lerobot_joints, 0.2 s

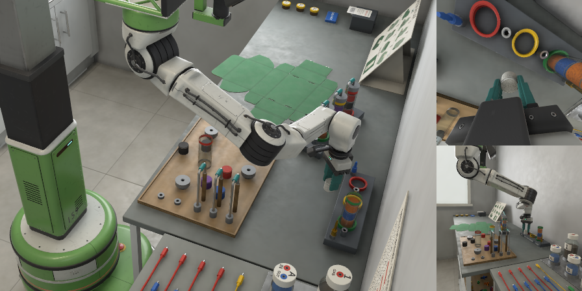R joints 16 70 -104 87 70 -76 37, 844 224 898, 0 -1 -100, 63 -78 0, 35. Torso joints 550. Base. Camera 938 -1114 2121, -26 71 -65, 92 38 6
{"j1.pos": 15.7, "j2.pos": 70.0, "j3.pos": -103.9, "j4.pos": 87.0, "j5.pos": 70.2, "j6.pos": -76.3, "j7.pos": 37.2, "grip.pos": 38, "t1.pos": 549.5, "forward.pos": 0.0, "left.pos": 0.0, "turn_left.pos": 0.0}

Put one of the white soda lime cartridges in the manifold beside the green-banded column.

{"j1.pos": 10.7, "j2.pos": 71.6, "j3.pos": -101.1, "j4.pos": 75.3, "j5.pos": 74.4, "j6.pos": -75.4, "j7.pos": 24.0, "grip.pos": 32, "t1.pos": 549.6, "forward.pos": 0.0, "left.pos": -0.1, "turn_left.pos": 0.0}
